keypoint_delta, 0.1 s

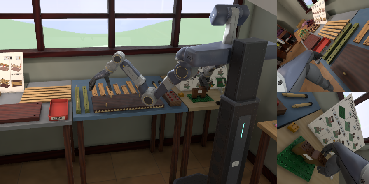R 506 718 1799, 33 94 9, -22 -1 98, 39, tips 14 20 124, 24 74 125, 6 74 125, -10 42 58, -21 40 52. L -211 637 1531, 0 100 0, 99 0 -13, 96, tips 15 12 123, 21 -106 124, 4 -106 125, -13 -107 122, -28 -104 102. Base. Camera 804, 1 39 92, 100 -3 0

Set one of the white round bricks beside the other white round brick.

R500500500501500496499500505t501498500i500500500m500500500r500499505l500499504 L500500500 B500500500
